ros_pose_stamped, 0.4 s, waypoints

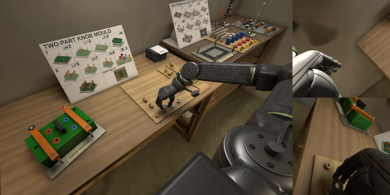R 391 -377 50, 0 0 -100, 50 87 0, 17, tips 13 21 105, 21 51 106, 5 52 105, -8 34 52, -18 33 47. L 476 342 345, 0 0 -100, -100 0 0, 81, tips 13 10 103, 18 -89 104, 3 -90 105, -11 -90 102, -24 -88 86. Base. Head -38 46. Camera 116 -51 537, 55 -43 -72, -62 -78 0
right_pose: {position: {x: 0.3906, y: -0.3770, z: 0.0497}, orientation: {x: 0.256, y: 0.967, z: 0.000, w: 0.000}}
right_gripper: {position: 0.0174}
right_thumb: {thumb_x: 0.0125, thumb_y: 0.0214, thumb_z: 0.1048}
right_index: {index_x: 0.0206, index_y: 0.0510, index_z: 0.1059}
right_middle: {middle_x: 0.0054, middle_y: 0.0518, middle_z: 0.1052}
right_ring: {ring_x: -0.0080, ring_y: 0.0338, ring_z: 0.0523}
right_little: {little_x: -0.0176, little_y: 0.0327, little_z: 0.0473}
left_pose: {position: {x: 0.4764, y: 0.3417, z: 0.3453}, orientation: {x: 0.707, y: -0.707, z: -0.001, w: 0.001}}
left_gripper: {position: 0.0806}
left_thumb: {thumb_x: 0.0126, thumb_y: 0.0103, thumb_z: 0.1033}
left_index: {index_x: 0.0177, index_y: -0.0890, index_z: 0.1043}
left_middle: {middle_x: 0.0034, middle_y: -0.0895, middle_z: 0.1052}
left_ring: {ring_x: -0.0106, ring_y: -0.0901, ring_z: 0.1021}
left_little: {little_x: -0.0237, little_y: -0.0879, little_z: 0.0857}
base: {forward: 0.0000, left: 0.0000, turn_left: 0.000}
head: {pan: -0.669, tilt: 0.797}

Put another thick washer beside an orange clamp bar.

right_pose: {position: {x: 0.4702, y: -0.2602, z: 0.1013}, orientation: {x: 0.221, y: 0.975, z: 0.003, w: 0.000}}
right_gripper: {position: 0.0000}
right_thumb: {thumb_x: 0.0135, thumb_y: 0.0314, thumb_z: 0.1018}
right_index: {index_x: 0.0196, index_y: 0.0450, index_z: 0.1039}
right_middle: {middle_x: 0.0055, middle_y: 0.0478, middle_z: 0.1043}
right_ring: {ring_x: -0.0080, ring_y: 0.0338, ring_z: 0.0494}
right_little: {little_x: -0.0177, little_y: 0.0337, little_z: 0.0437}
left_pose: {position: {x: 0.4766, y: 0.3420, z: 0.3451}, orientation: {x: 0.707, y: -0.707, z: 0.000, w: 0.001}}
base: {forward: 0.0000, left: -0.0001, turn_left: 0.000}
